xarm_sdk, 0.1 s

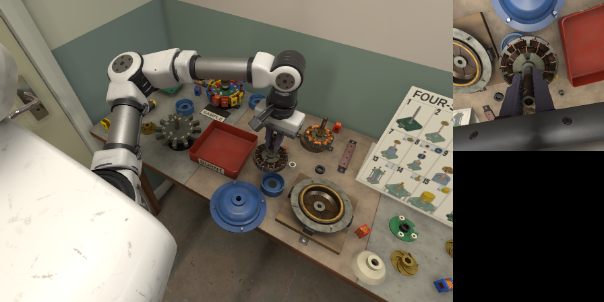R 644 -134 978, -1 0 -100, 2 100 0, 14. Base. Camera 199 -266 1499, 54 34 -77, 53 -85 -1
arm.set_servo_cartesian([643.5, -134.3, 978.3, -179.9, -0.5, 178.7])
arm.set_gripper_position(111)
base.move(0.0, 0.0, 0.0)

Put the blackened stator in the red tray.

arm.set_servo_cartesian([647.4, -81.2, 982.3, -180.0, -0.5, 178.7])
arm.set_gripper_position(2)
base.move(0.0, 0.2, 0.0)
